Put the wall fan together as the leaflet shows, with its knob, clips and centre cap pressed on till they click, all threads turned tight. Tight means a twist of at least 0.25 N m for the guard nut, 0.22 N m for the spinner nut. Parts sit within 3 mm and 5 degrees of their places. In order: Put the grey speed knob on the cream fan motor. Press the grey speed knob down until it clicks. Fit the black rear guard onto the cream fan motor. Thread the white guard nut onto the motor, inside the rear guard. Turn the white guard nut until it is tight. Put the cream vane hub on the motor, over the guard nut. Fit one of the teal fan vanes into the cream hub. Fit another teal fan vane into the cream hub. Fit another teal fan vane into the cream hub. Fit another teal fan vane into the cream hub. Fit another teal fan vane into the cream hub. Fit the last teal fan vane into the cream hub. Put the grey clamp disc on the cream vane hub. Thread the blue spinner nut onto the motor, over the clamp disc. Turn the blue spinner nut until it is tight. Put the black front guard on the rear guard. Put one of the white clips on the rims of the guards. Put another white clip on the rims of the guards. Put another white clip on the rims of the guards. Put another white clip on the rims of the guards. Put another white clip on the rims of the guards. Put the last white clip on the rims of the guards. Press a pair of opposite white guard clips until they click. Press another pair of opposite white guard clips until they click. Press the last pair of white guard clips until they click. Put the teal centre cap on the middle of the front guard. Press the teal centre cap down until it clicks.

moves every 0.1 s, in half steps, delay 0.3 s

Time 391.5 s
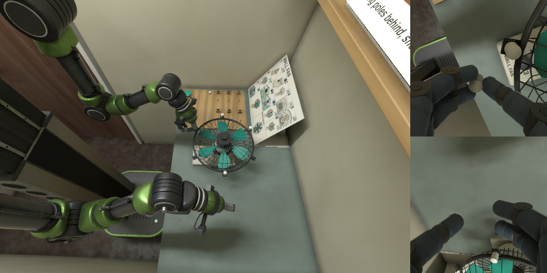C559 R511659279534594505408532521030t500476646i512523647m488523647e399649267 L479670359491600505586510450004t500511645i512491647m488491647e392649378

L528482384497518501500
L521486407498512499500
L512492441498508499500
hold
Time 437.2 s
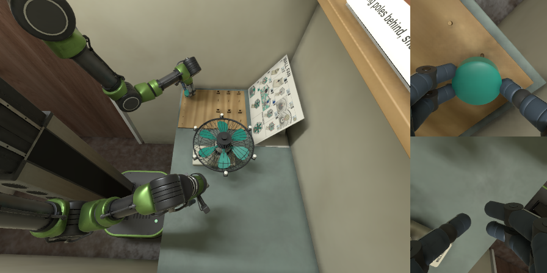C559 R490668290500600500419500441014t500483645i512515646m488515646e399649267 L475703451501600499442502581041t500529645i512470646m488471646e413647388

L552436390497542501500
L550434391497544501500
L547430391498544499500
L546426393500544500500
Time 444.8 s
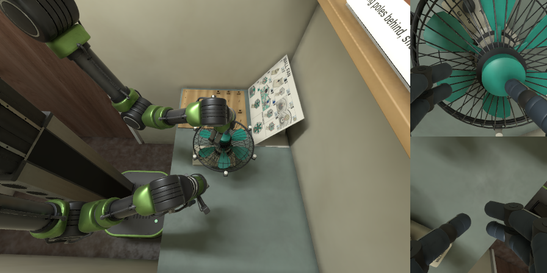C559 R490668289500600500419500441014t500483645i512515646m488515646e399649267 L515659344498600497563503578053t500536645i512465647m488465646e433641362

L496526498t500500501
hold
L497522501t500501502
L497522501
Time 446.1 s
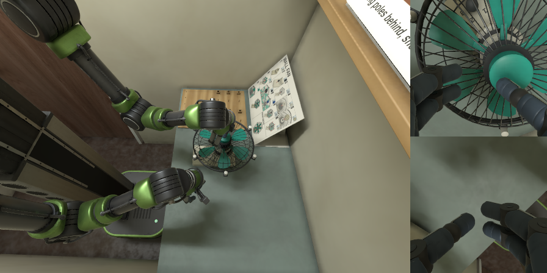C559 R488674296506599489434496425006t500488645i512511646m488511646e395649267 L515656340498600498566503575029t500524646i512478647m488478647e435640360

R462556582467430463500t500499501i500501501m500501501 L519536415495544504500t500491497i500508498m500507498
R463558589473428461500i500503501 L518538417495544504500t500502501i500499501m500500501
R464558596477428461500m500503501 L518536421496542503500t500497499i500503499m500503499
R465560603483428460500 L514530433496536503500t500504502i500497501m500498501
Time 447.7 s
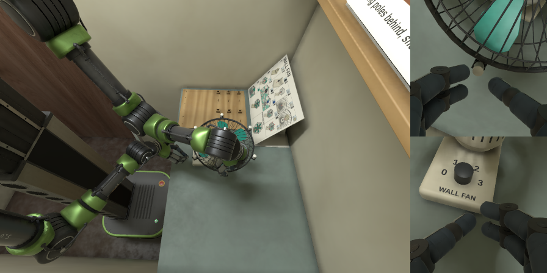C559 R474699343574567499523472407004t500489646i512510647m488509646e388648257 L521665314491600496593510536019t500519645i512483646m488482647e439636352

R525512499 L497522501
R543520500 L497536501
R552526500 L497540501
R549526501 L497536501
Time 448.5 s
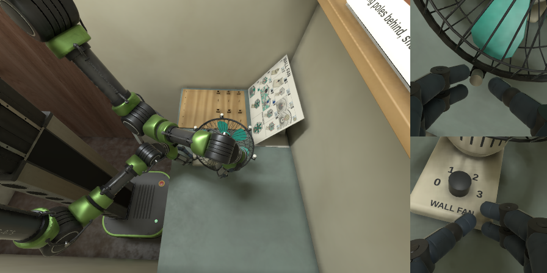C559 R483704343574567499524472407004t500489646i512510647m488509646e391649262 L521672314491600496593510536019t500519645i512483646m488482647e438637353

R501514498
Rm500500501
hold
Rm500500502
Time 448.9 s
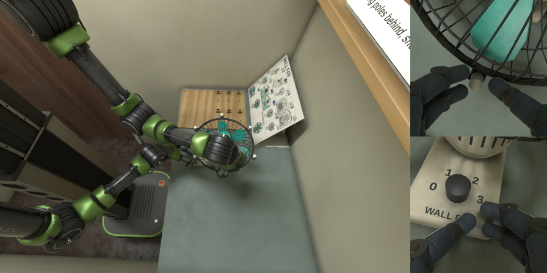C559 R485706343575566499523472407004t500489646i512510647m488510645e392649264 L521673314491600496593509536019t500519645i512483646m488482647e438637353

hold
Lt500501501
R501516498
R501520498
Rm500501503
R501522498
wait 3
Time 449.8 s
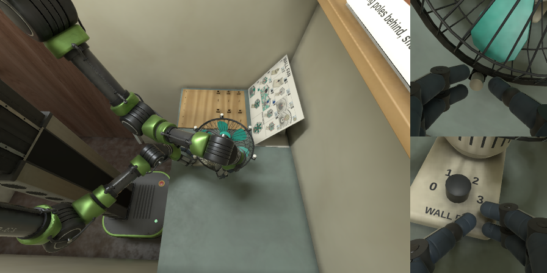C559 R485706343575566499523472407005t500489646i512510647m488510646e392649264 L521673314492600496593509536019t500519646i512483646m488482647e438637353

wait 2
Rm500500503 Lt500495500i500504501m500505500
hold
Lt500494500i500505500m500506500
Lt500495500i500506500m500506500
Lt500495500i500506500m500506500
Lt500500499i500506500m500506500
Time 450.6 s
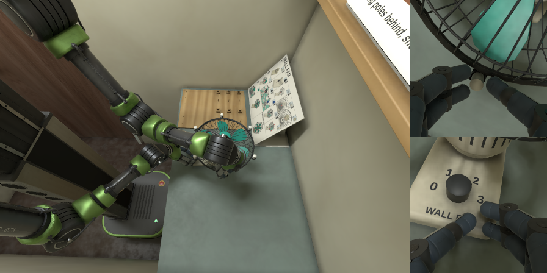C559 R485706343575566499523472407004t500489646i512510647m488510646e392649264 L521673314492600496593509536012t500515646i512486647m488486647e438637353

Lt500501499i500506499m500501499
Lt500492497i500505497m500505497
Lt500485494i500508495m500509495
Lt500480491i500511494m500513494
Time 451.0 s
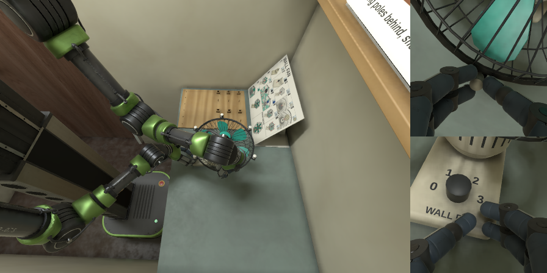C559 R485706343575566499523472407004t500489646i512510647m488510646e392649264 L520673314491600496593509536005t500514645i512492647m488491647e438637353

Li500512495
Lt500483492i500513494
hold
Rm500501503 Lm500511495
hold
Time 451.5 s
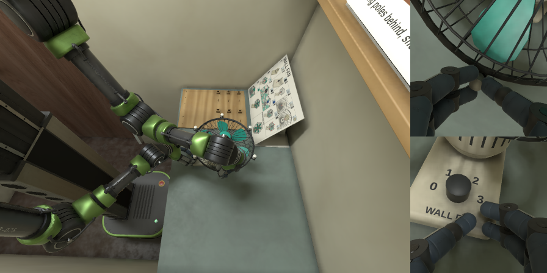C559 R485706343575566499523472407004t500489646i512510647m488510646e392649264 L521673314491600496593510536001t500510645i512491646m488493646e438637353

hold
L495502502
L487502503
hold
L490500502
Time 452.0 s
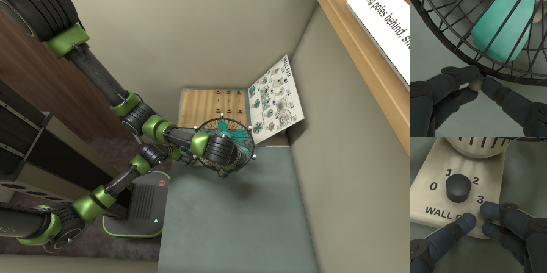C559 R485706343575566499523472407004t500489646i512510647m488510647e392649264 L521673314491600496593509536001t500510645i512492646m488493646e438637353

hold
hold
hold
Rm500502503 L501502503t500485494i500509496m500510496
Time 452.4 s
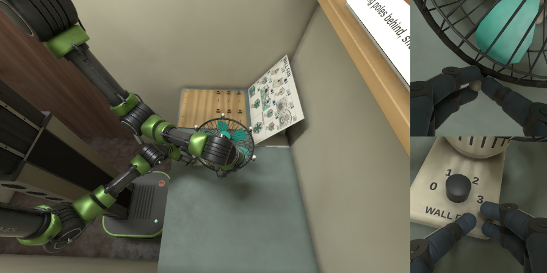C559 R485706343575566498523472407004t500489646i512510647m488510647e392649264 L519673314491600496593509536001t500510645i512493646m488493646e437637353

L504502502t500494497i500502498m500502498
L505500503t500504500i500493500m500493500
L504500502t500508501i500490501m500490501
Lt500508501i500490501m500491501
L502498501t500508501i500494501m500494501
R502524496m500502502 L502490501i500498500m500498500
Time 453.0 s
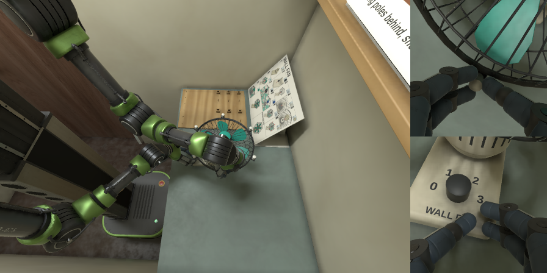C559 R485706343575566499523472407004t500489646i512510647m488510647e392649264 L520673314491600496593509536009t500513645i512487646m488487646e437637353

L504478502t500505500
L504460502t500501500
L502450501t500498500
L502458501t500497500
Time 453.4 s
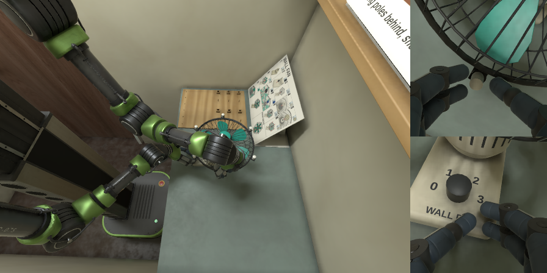C559 R485706344575566499523472407005t500489646i512510647m488510646e392649264 L520672314491600496593509536022t500521646i512482646m488482647e437637353

L502474501
Rm500501503
hold
hold
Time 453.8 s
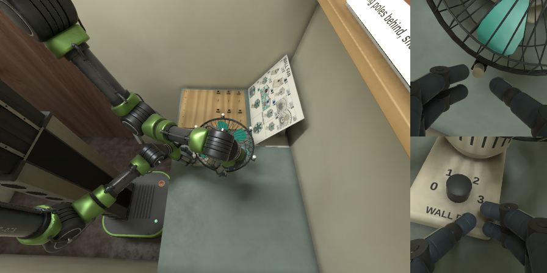C559 R485706344575566499523472407005t500489646i512510647m488511646e392649264 L520665314491600496593509536020t500519645i512482646m488482647e439636352

hold
hold
hold
L504504502
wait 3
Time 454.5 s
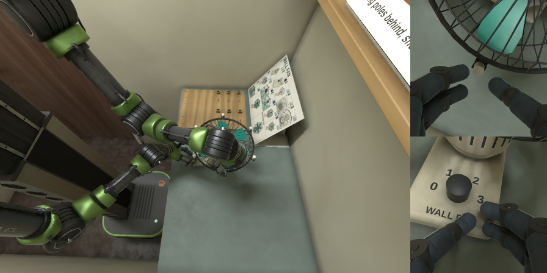C559 R485706343575566499523472407005t500489646i512510647m488510646e392649264 L520665314491600496593509536019t500519645i512482646m488482647e439636352

R495504493
R485486490502500505500
R466476492 L502500501
R449466494
R438464497m500500499
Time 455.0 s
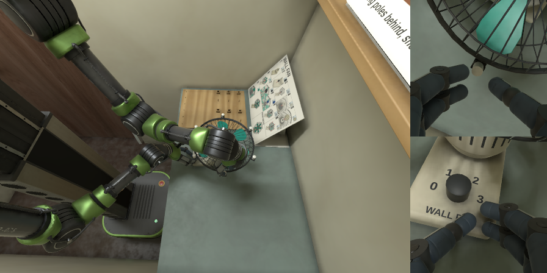C559 R484705343574567499523472407004t500489646i512510647m488509648e391649263 L520665314491600496593510536019t500519645i512482646m488482647e439636352

R439468500m500499498
R457478500m500499498
hold
hold
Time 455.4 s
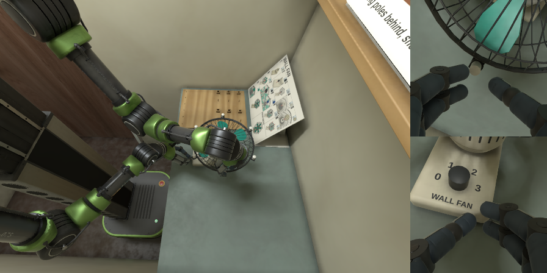C559 R476700342573568499524473407004t500489646i512510647m488510648e388649258 L521665314491600496593510536019t500519645i512482646m488482647e439636352

hold
R497500501
hold
L497488501
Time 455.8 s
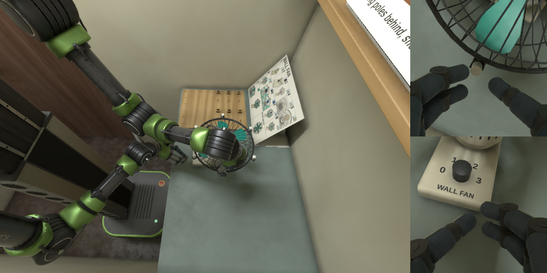C559 R474699342573568499524473407004t500489646i512510647m488510647e387648256 L521665314491600496593510536019t500519645i512482646m488482647e439636352

L497470501
L499452502
L499444502
L497450501
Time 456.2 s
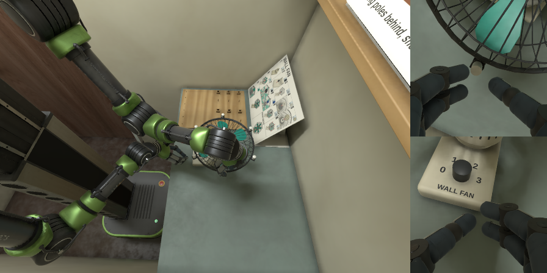C559 R473699342573568499524473407004t500489646i512510647m488510647e387648256 L521664314491600496593510536019t500519645i512482646m488482647e439636352

L497466501
hold
hold
hold
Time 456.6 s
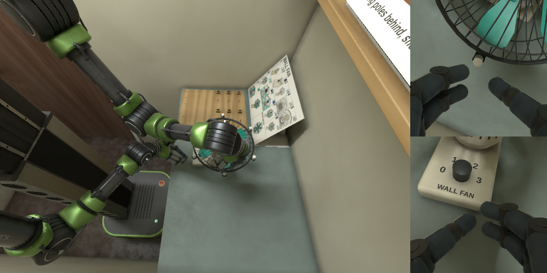C559 R473699342573568499524473407004t500489646i512510647m488510647e387648256 L521656314491600496593509536019t500519645i512482646m488482647e441634351

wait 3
L496498500
hold
L496496500
L496498500
hold
